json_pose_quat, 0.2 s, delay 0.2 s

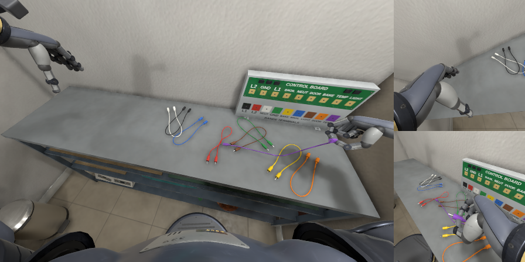R 347 -441 240, -12 56 -82, 98 20 0, 1, tips 18 34 107, 19 57 109, 6 45 63, -10 44 56, -22 42 51. L 507 366 388, 0 0 -100, -100 0 0, 96, tips 15 12 123, 21 -106 124, 4 -106 125, -13 -107 122, -28 -104 102. Base. Head -2 52. Camera 126 -3 596, 62 -2 -79, -3 -100 0
{"right": {"position": [0.347, -0.441, 0.240], "rotation": [0.232, -0.604, -0.739, -0.186], "gripper": 0.001, "thumb": [0.018, 0.034, 0.107], "index": [0.019, 0.057, 0.109], "middle": [0.006, 0.045, 0.063], "ring": [-0.010, 0.044, 0.056], "little": [-0.022, 0.042, 0.051]}, "left": {"position": [0.507, 0.366, 0.388], "rotation": [0.000, 0.707, -0.707, 0.000], "gripper": 0.096, "thumb": [0.015, 0.012, 0.123], "index": [0.021, -0.106, 0.124], "middle": [0.004, -0.106, 0.125], "ring": [-0.013, -0.107, 0.122], "little": [-0.028, -0.104, 0.102]}, "base": [0.000, 0.000, 0.000], "head": [-0.033, 0.903]}

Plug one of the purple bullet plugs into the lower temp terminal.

{"right": {"position": [0.373, -0.482, 0.240], "rotation": [0.197, -0.711, -0.639, -0.219], "gripper": 0.000, "thumb": [0.019, 0.048, 0.099], "index": [0.021, 0.042, 0.099], "ring": [-0.011, 0.044, 0.056]}, "left": {"position": [0.507, 0.367, 0.388]}}
